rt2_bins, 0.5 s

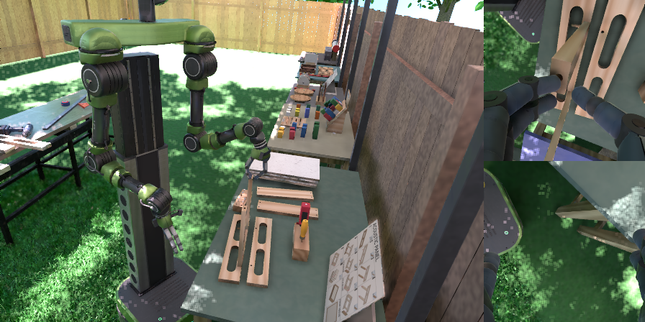R 311 -136 910, 33 10 -94, 92 -27 30, 126, tips 0 -75 146, 12 74 147, -12 74 147. L 390 276 1115, -9 -25 -97, 75 62 -23, 12, tips 0 16 145, 12 -12 143, -12 -14 147. Base. Camera 1211 -748 1867, -59 67 -46, 73 68 6

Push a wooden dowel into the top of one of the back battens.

0 128 128 128 128 128 128 0 128 128 128 128 128 128 128 128 128 127 128 125 128 128 128 221 128 128 128 128 125 131 128 128 128 128 128 128
